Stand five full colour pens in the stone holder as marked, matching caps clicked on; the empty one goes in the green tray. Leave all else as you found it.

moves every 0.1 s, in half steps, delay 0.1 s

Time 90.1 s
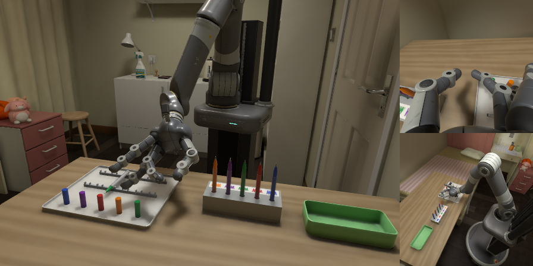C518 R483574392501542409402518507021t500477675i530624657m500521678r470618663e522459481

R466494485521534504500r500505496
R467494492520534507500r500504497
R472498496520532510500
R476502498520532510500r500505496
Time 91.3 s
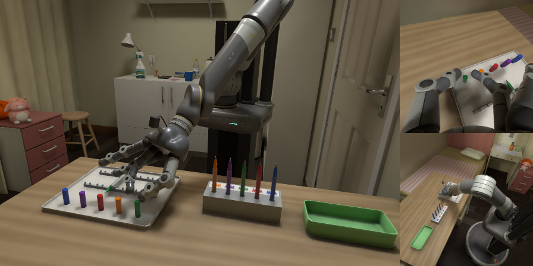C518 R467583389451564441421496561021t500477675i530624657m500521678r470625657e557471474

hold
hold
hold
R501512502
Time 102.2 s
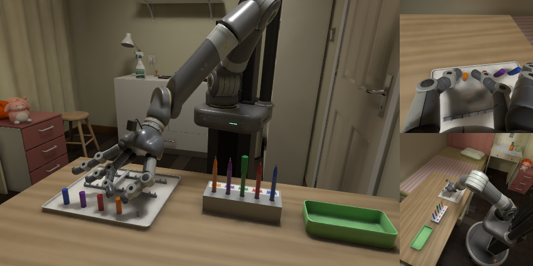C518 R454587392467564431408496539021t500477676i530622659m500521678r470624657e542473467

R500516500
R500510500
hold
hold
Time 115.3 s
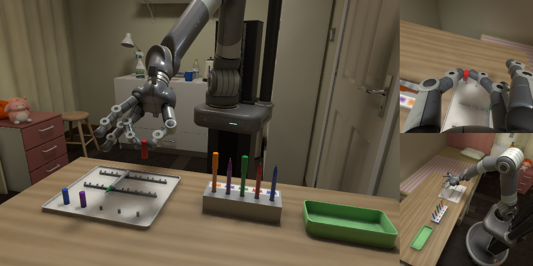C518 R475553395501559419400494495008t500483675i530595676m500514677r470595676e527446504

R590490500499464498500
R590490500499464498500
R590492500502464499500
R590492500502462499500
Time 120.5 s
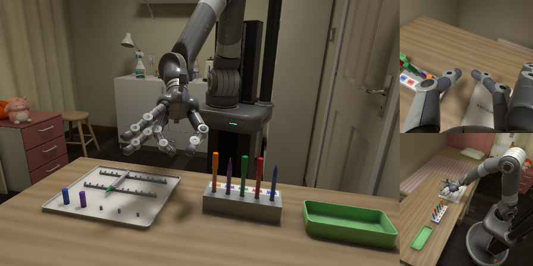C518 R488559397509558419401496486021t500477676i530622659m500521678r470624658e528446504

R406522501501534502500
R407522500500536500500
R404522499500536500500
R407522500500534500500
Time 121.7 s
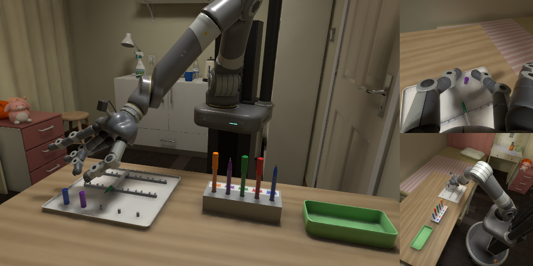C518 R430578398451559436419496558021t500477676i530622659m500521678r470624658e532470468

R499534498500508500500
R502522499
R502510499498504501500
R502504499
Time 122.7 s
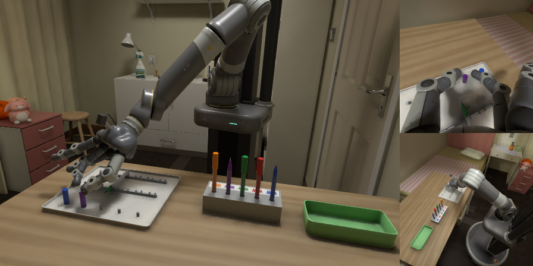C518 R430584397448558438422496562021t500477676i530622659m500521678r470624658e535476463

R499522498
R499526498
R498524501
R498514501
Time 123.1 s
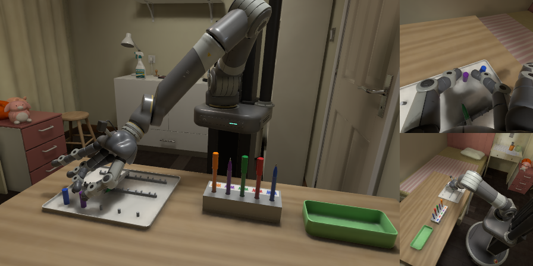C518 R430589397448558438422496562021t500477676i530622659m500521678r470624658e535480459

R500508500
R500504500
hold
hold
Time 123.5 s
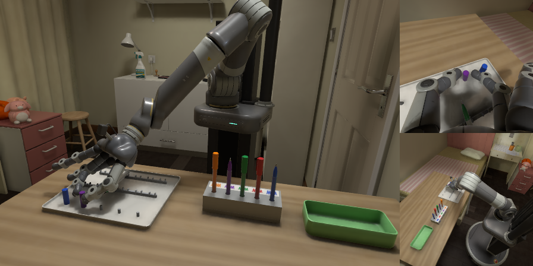C518 R430590397448558438422496562021t500477676i530622659m500521678r470624658e535481458

hold
Rt500506500i500503498m500495500
hold
Rt500506500m500495500
Rt500506500m500495500
Rt500503499m500497499
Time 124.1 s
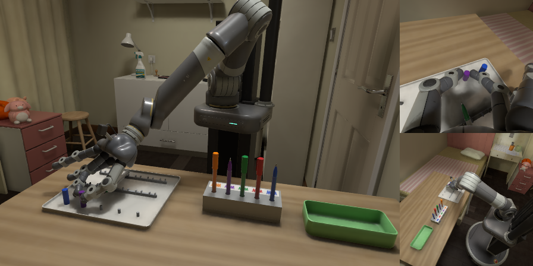C518 R430590397448558438422496562011t500482676i530624657m500517678r470624658e535481458

Rt500506497i500496503m500490496r500499501
Rt500510495i500493506m500484492r500495505
Rt500511495i500492506m500482492r500491508
Rt500511495i500492506r500492507
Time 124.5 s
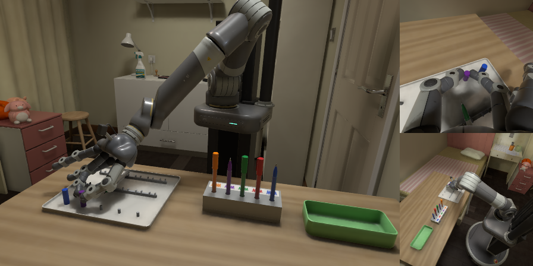C518 R430590397448558438422496562008t500484676i530620661m500515678r470620661e535481458

Ri500492506r500492506
Ri500492505r500493505
Ri500492505
Ri500492505r500499500
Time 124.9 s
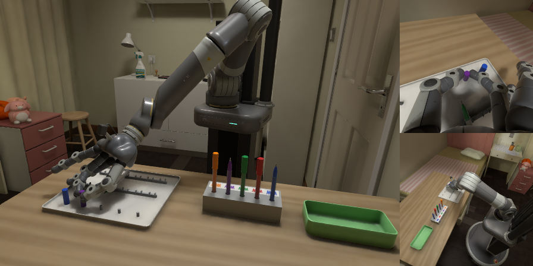C518 R430590397448558438422496562008t500484675i530610668m500515678r470608670e535481458

R500494500i500492505r500501499
R500482500501498502500i500492504
R501466502500496500500i500491504
R501448502502494499500e480446543
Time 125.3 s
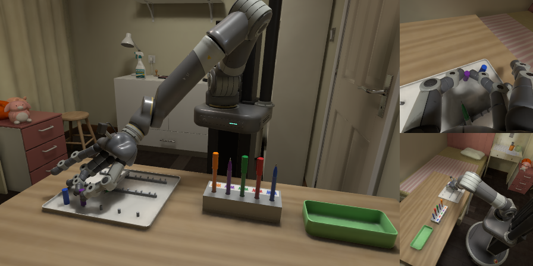C518 R430587397448558437421495561008t500484675i530600673m500515678r470603673e535478461

R501428502502492499500e476430561
R508408501500490500500e478420577
R524404502500490500500e484418589
R541414502500488500500
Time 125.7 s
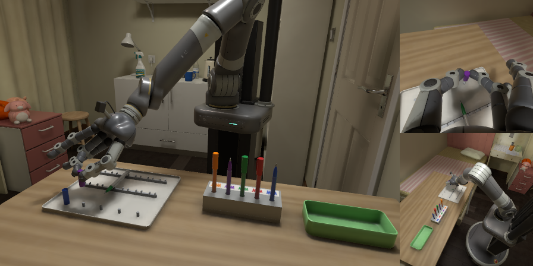C518 R432570397452558434417495556008t500484675i530595675m500515677r470603673e531461477

R548434501500482500500
R545458504500472500500
R544476502500464500500
R551484502499462498500
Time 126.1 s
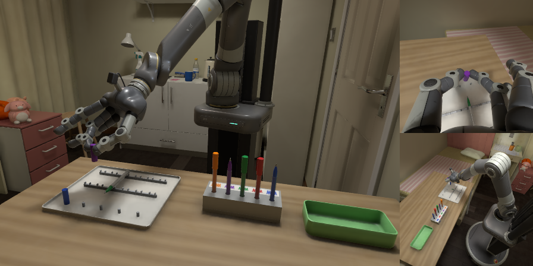C518 R442557398464558427409495541008t500484675i530595675m500515677r470603673e527451493

R562486503500462497500
R574488505502462499500
R580492503500462500500
R581492502499462498500
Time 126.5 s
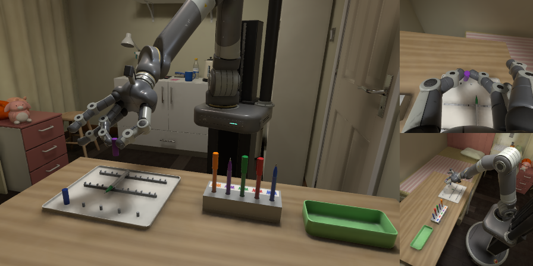C518 R457554398485558420401494514008t500484675i530595675m500515677r470603673e523447502

R581492502500462497500
R581492504502462499500
R582492503500462500500
R581492502499462498500
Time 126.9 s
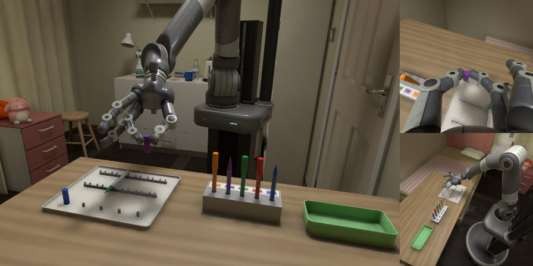C518 R476552399508558419401494486008t500484675i530595675m500515677r470603673e522445507

R583492500500462497500
R583492500502462499500
R578492501502462499500
R573492500502462499500
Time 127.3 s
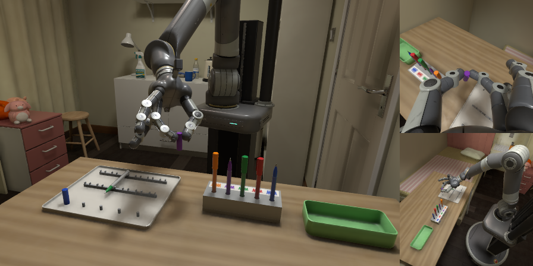C518 R494550399530558424409494459008t500484675i530595675m500515677r470603673e522445508

R570496500500466500500
R571500502499470498500
R568504501500476497500
R557510500502484499500
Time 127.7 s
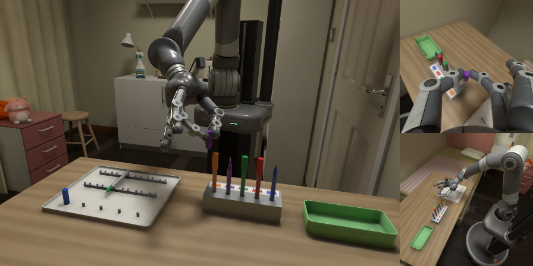C518 R510549399547558434421494439008t500484675i530595675m500515677r470603673e523445506

R544510499500490500500
R528508501500494500500
R516504501
R506502501500498497500
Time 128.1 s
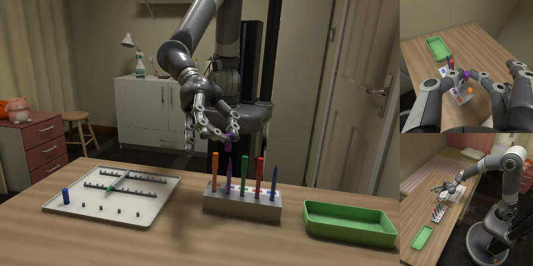C518 R519551399551559437425494434008t500484675i530595675m500515677r470603673e524446506

R503500500
R500500500500498500500
hold
hold
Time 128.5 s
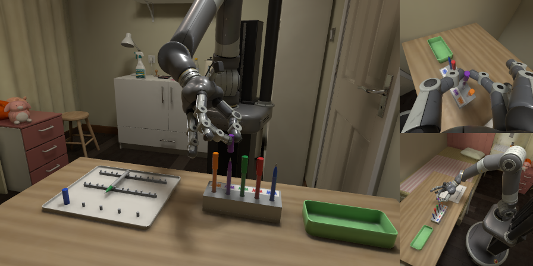C518 R520551399552558438426495433008t500484675i530595675m500515677r470603673e524446505

R500514500
R502528499
R502536499e509512468
R500540500500502500500
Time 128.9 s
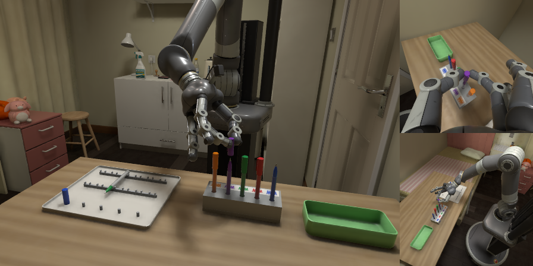C518 R520554399553558438426495433008t500484675i530595675m500515677r470603673e524447503

R501536502
R498528501
R500518500
R500512500
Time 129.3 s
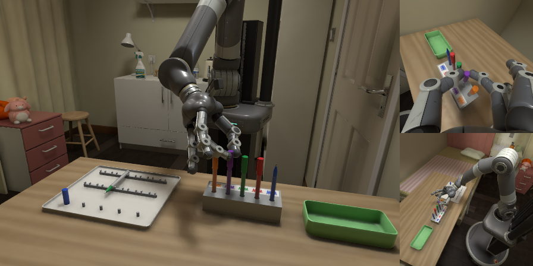C518 R520562399552558438426495433008t500484675i530595675m500515677r470603673e525450495

R500510500
R500508500
hold
hold
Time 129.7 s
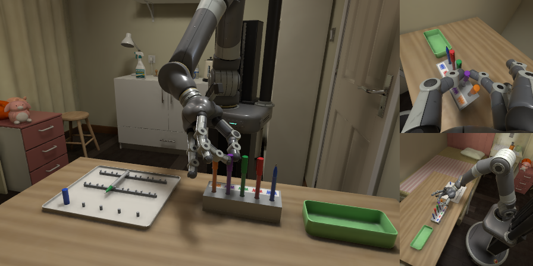C518 R520564399552558437426494433008t500484675i530595675m500515677r470603673e525450494

Rt500508497m500487495r500504498
R500502500t500503499m500495498r500501499
R500500500t500499500m500501500r500499500
Rt500498500m500502500r500499501
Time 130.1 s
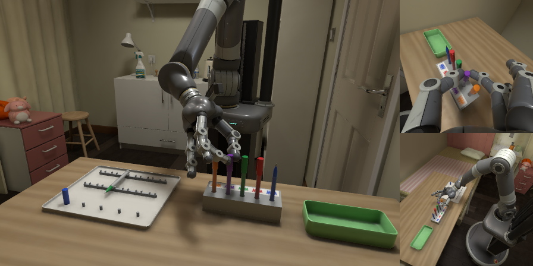C518 R520563399552558437426495433010t500484676i530595675m500517678r470603673e525450495

R500498500t500497500m500503500
R500494500t500496500m500503500
R500486500500502500500t500496500i500504498r500502499
R498474501500504500500t500496500i500514493r500511493
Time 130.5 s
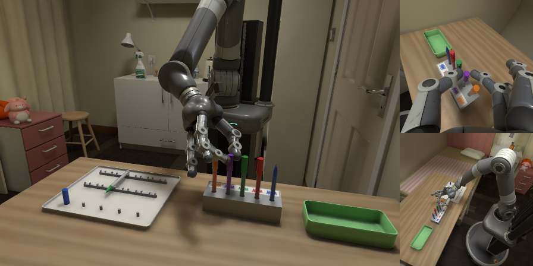C518 R520562399552558437425495434017t500480676i530596675m500520678r470604673e525449496

R494456502500506500500i500517491r500510493
R487444502500510500500i500519488r500514490
R468450501500516500500i500516489r500510492
R450468500500524500500i500511492r500507494
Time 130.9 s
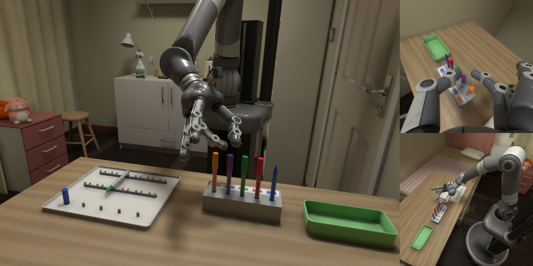C518 R517553399548558434421495439020t500477676i530615665m500520678r470615665e525446504

R433492500500530500500i500506495r500505496
R421512502500534500500i500502498r500505496
R411522502500536500500
R404524502500536500500i500504496r500505495
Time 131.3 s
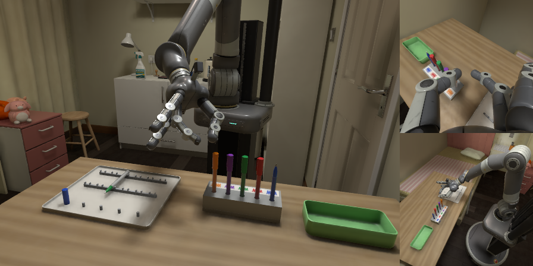C518 R501552400531558425409495459020t500477676i530622660m500520678r470620661e523444510

R401524502500534500500r500504496
R403524500500534500500r500504496e502512466
R402526499498536501500r500503497
R403524500498536501500
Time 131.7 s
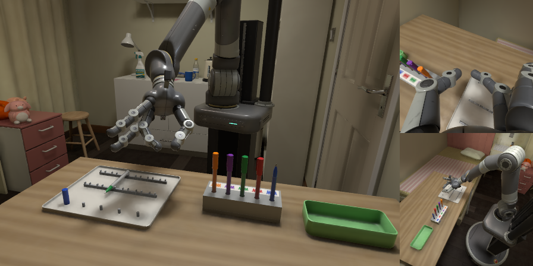C518 R476558400508558419401496487020t500477676i530622660m500520678r470620661e522447501

R400524500500536500500
R402524499500536500500r500503497
R402524499500538503500r500503497
R402524499500538503500r500503497
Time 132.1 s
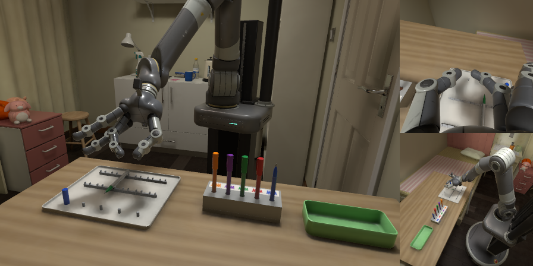C518 R454564400486558420401496514020t500477676i530622660m500520678r470618663e521452491

R403524500500536500500r500503497
R403524498500536500500
R406524498500536503500r500505496
R412524499500536503500r500506495
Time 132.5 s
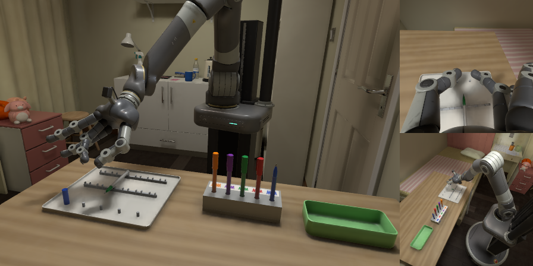C518 R432569400466558426408496540020t500477676i530622660m500520678r470616664e520459480

R426532498498532501500r500505496
R445540496498528501500r500505496
R468546497501522502500r500505496
R486548498501514502500r500505496
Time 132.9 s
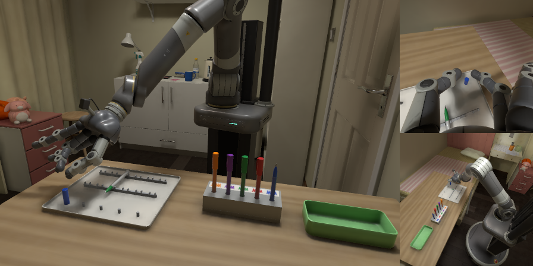C518 R419576400452558434418497557020t500477676i530622660m500520678r470621661e520467471

R496536498500508503500
R500522497498506501500
R503510500r500502498
R500506500
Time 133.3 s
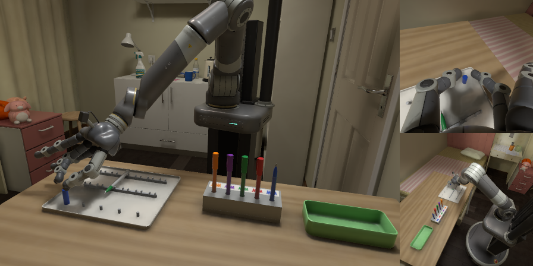C518 R418583400448558437421496562020t500477676i530622660m500520678r470623659e523475463

hold
hold
hold
R501510502
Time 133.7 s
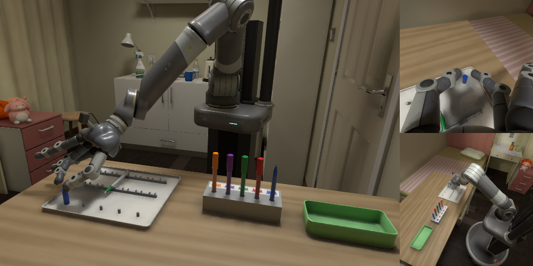C518 R418584400448558437421496562020t500477676i530622660m500520678r470623659e523475462

R501522502
R502526499
R499522498
R500516500
